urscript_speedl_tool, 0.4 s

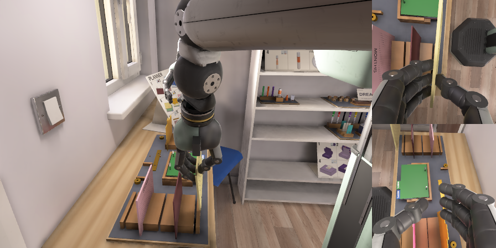R -39 223 786, -19 72 -66, -98 -15 12, 16, tips 0 -18 145, 23 16 146, 0 16 147, -23 15 147. L 25 284 428, 3 95 32, 100 0 -9, 0, tips 0 8 144, 23 -7 146, 0 -7 146, -23 -6 146. Base. Camera 455, 0 38 92, 100 0 0

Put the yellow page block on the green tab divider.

speedl(in_tool([0.002, 0.035, -0.042, 0.27, 0.09, 0.15]), a=5) # right
rq_move(223) # right
set_thumb([0.000, 0.000, 0.000]) # right
set_index([0.000, 0.000, 0.000]) # right
set_middle([0.000, 0.000, 0.000]) # right
set_ring([0.000, 0.000, 0.000]) # right
speedl(in_tool([0.169, -0.002, -0.118, 0.14, 0.56, 0.09]), a=5) # left
rq_move(255) # left
set_thumb([0.000, 0.001, 0.002]) # left
set_index([0.000, 0.000, 0.000]) # left
set_middle([0.000, 0.000, 0.000]) # left
set_ring([0.000, 0.000, 0.000]) # left
set_base([0.000, 0.000, 0.000])
